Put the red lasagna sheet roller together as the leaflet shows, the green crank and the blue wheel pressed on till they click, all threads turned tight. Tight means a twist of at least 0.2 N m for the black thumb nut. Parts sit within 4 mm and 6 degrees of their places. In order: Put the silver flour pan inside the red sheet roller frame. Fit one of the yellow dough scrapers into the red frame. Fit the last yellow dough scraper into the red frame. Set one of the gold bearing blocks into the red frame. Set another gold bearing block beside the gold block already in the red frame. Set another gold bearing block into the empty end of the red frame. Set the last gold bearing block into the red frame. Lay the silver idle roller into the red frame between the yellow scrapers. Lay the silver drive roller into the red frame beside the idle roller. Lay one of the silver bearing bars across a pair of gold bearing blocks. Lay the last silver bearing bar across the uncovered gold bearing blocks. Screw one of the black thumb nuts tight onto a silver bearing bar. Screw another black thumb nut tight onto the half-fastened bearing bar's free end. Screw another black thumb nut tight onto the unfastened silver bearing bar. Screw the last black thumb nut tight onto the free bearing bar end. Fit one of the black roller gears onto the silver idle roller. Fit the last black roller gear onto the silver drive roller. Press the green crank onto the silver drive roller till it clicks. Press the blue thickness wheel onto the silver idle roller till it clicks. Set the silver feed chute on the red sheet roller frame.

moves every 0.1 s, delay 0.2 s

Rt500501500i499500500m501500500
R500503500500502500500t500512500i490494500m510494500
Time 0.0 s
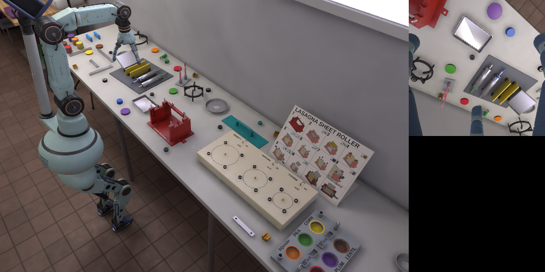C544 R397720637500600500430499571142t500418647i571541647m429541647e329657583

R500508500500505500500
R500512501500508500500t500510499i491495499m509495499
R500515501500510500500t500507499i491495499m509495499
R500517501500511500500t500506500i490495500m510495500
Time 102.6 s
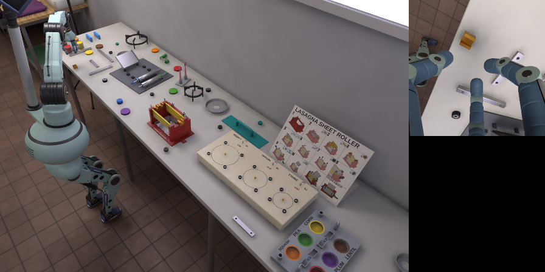C544 R269778761500600500580500560037t500458647i517510647m484509647e288705677

hold
R500507498
R499515496
R499522495500499500500
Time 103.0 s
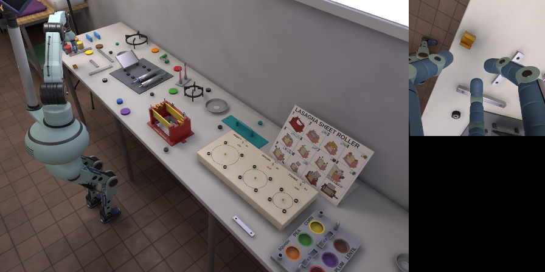C544 R269778761500600500580500560037t500458647i517510647m484509647e288704677

R499527496
R499533498
R500537499
R500535500
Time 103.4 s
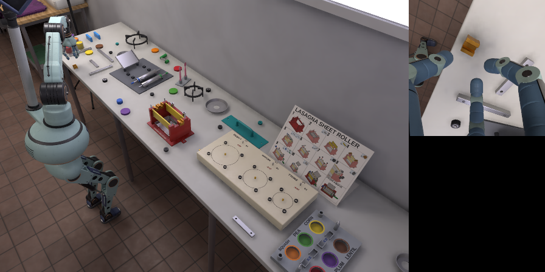C544 R269789759500600500579500561037t500458647i517510647m484509647e288705677

R500530500
R500522500
R500516500
R500508500
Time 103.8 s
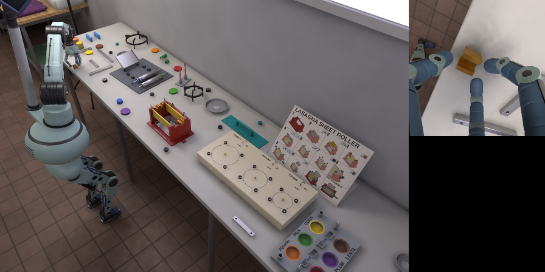C544 R269803759500600500579500561037t500458647i517510647m484509647e288710680

R500503500
hold
hold
Rt500506500i497499500m503499500
Rt500503501
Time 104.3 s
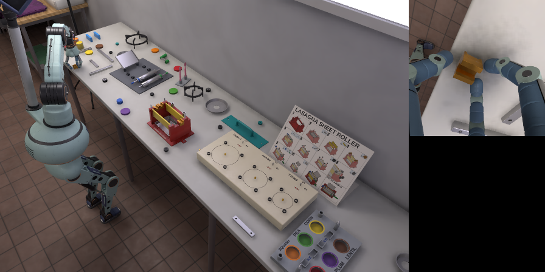C544 R269806759500600500579500561037t500458647i517510647m484509647e288712681

Rt500503501
Rt500503501i498498500m503498500
Rt500504501i498498500
Rt500505500i498498500m502498500
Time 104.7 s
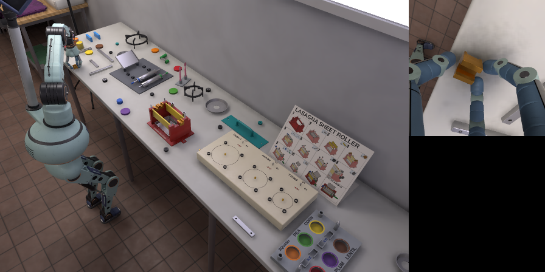C544 R269806759500600500579500561031t500462648i514509647m486508647e288712681

Rt500506500i497498500m502499500
Rt500506500m502499500
Rt500506500i497499500m502499500
Rt500507499i496498499m503497499
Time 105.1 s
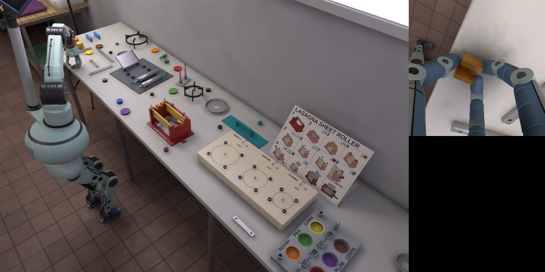C544 R269806759500600500579500561024t500468648i512507647m488507647e288712681

Rt500507499i495496498
Ri496495497m504495498
R500497500i498494498m504494498
R500483500m503493497
R500465500500501500500
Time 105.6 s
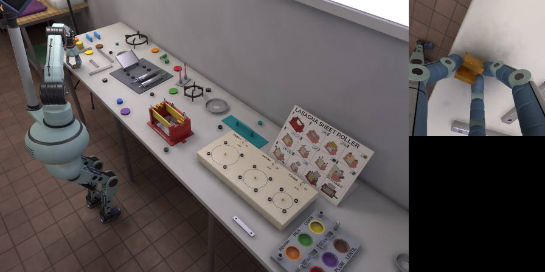C544 R269806759500600500579500561021t500470649i510507647m489507647e288712681

R500452500500504500500
R500446500500507500500
R502444499499508500500
R505445496500508500500
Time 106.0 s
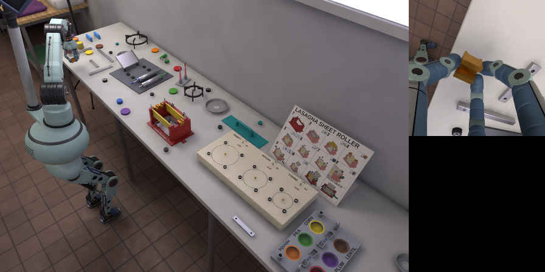C544 R269790759500600500582500558021t500469650i510506647m490506647e288706678

R513450488500508500500
R521457479500508500500
R530466471499509500500
R535477466499509500500
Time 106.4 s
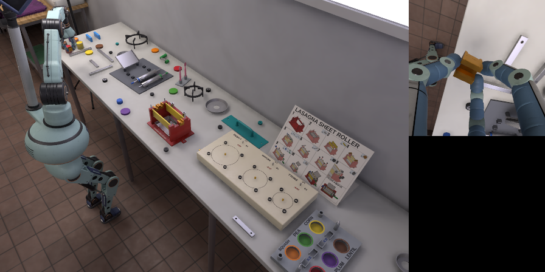C544 R273767756500600500588500547021t500469650i510506647m490506647e290697672

R538487464499508500500
R540493462500508500500
R540496461500508500500
R540498461499508500500
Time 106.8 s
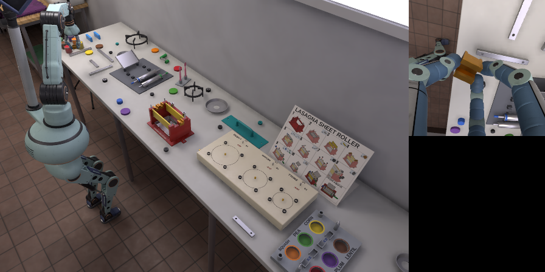C544 R288759740500600500593500536021t500469650i510506647m490506647e299681658

R540500461499508500500
R540500462499508500500
R540499461499508499500
R540499461499508499500
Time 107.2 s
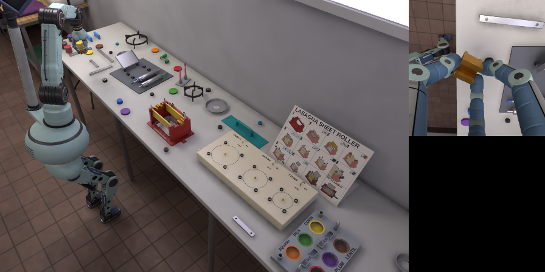C544 R305758723499600501597500524021t500469650i510506647m490506647e307670642

R539499462500508500500
R539499463500508500500
R540499461499508499500
R540500461499508499500
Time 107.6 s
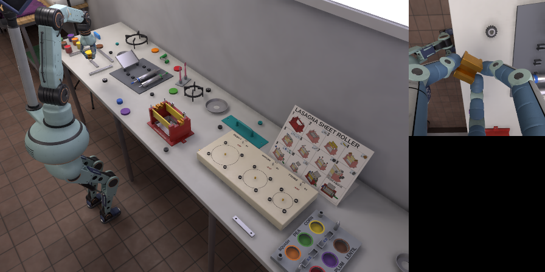C544 R323758706499600501599500512021t500469650i510506647m490506647e312663627

R540500461499508500500
R540499462499508500500
R541499462499508499500
R541500462499508499500
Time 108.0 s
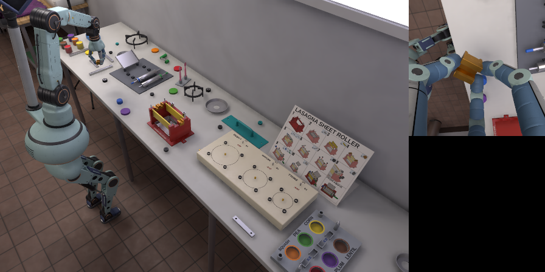C544 R340758688499600501600501499021t500469650i510506647m490506647e313660615

R541500461499508499500
R541500462499508499500
R540499462499508500500
R540499462499508500500
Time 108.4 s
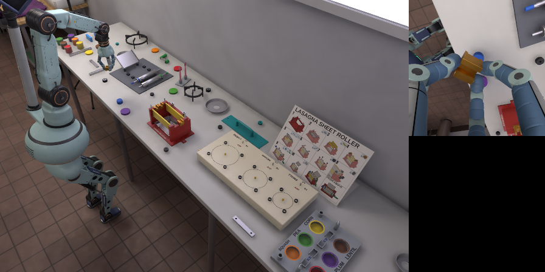C544 R357758671500600500599500487021t500469650i510506647m490506647e311659608

R541500462499508499500
R541500462499508499500
R541500462499508499500
R542500462500508499500
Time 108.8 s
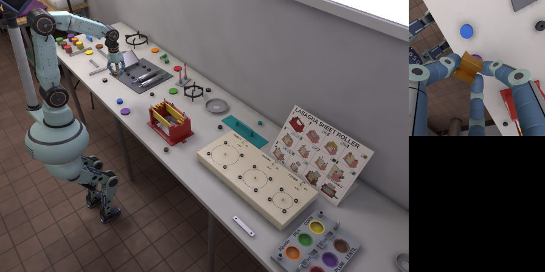C544 R374758654499600500597501475021t500469650i510506647m490506647e311659607

R541499462499508499500
R541499462499508500500
R541500462499508500500
R542501461499508499500
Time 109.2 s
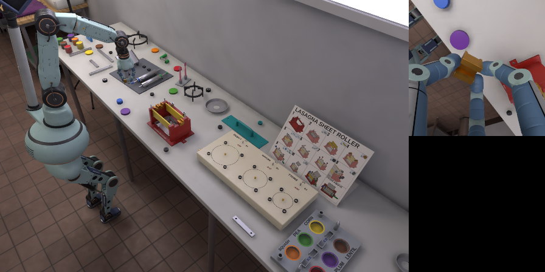C544 R392758637500600500593500463021t500469650i510506647m490506647e316660609

R542500462499508499500
R541500462499508499500
R541500462500508499500
R542500462500508500500
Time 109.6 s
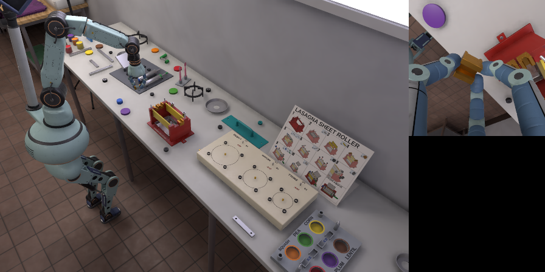C544 R409758620499600500588501452021t500469650i510506647m490506647e328663609

R541500461499508500500
R540501462499507499500
R540500462499508499500
R540500462499508499500
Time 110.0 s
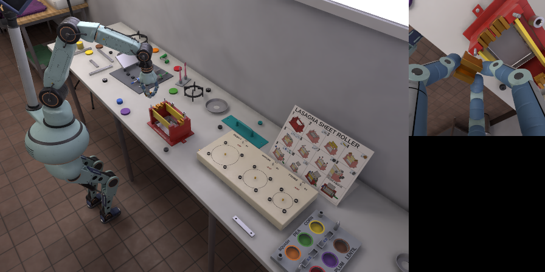C544 R427758602499600500581501442021t500469650i510506647m490506647e342668606

R541502462500508499500
R540504462500508500500
R539508462500508500500
R538513464499508499500
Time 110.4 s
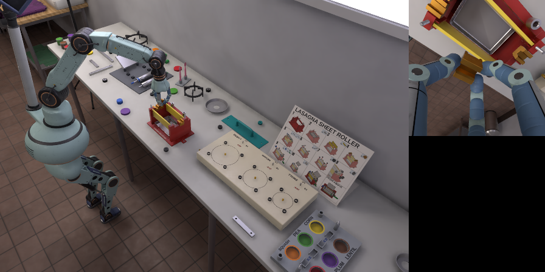C544 R444759585499600500574501432021t500469650i510506647m490506647e358678598

R532522470499507499500
R525530476500507499500
R514531487500505499500
R505526496
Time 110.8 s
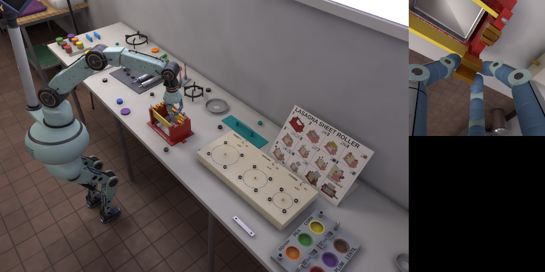C544 R459766570499600500565501424021t500469650i510506647m490506647e373694589

R500516500
hold
hold
R500499500500501500500
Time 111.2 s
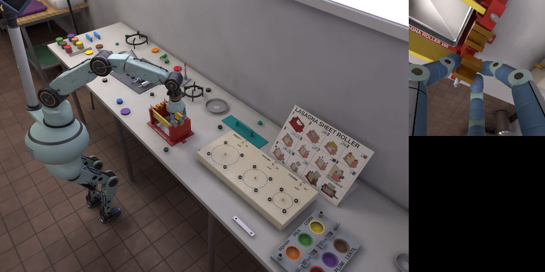C544 R461776568500600500563500422021t500469650i510506647m490506647e378700587

hold
hold
R499500501503499500500
R499501502505499501500
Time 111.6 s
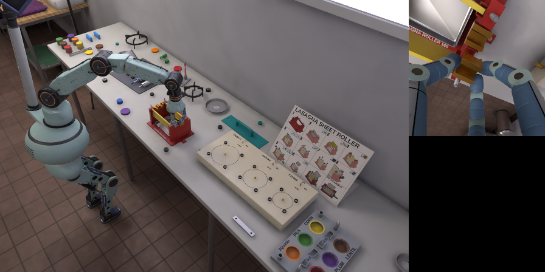C544 R461775568500600500562500422021t500469650i510506647m490506647e378700587

R499501501504500501500
R500501501503500501500
R500501501
R500503500
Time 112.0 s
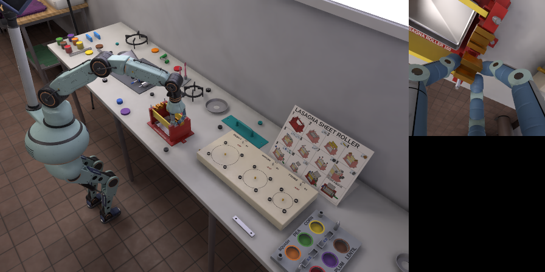C544 R461776568499600506563505422021t500469650i510506647m490506647e378701585

R499505500
R500506500
R500509500
R500512500
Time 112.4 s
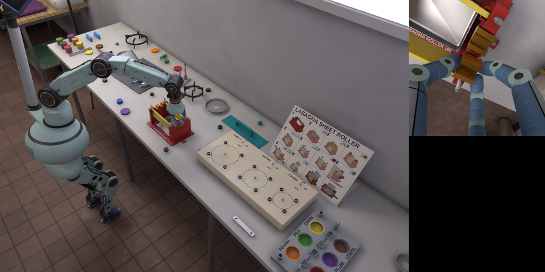C544 R461778568498600506563506422021t500469650i510506647m490506647e379702585

R500511501
R500508501
R500504500
hold
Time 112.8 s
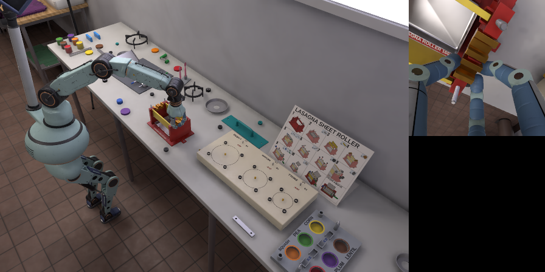C544 R461782569498600506563506422021t500469650i510506647m490506647e379703585

hold
Rt500496499i503501500m497501500
Rt500497499
Rt500497499i503501500m497501500
Rt500495499i503502500m497501500
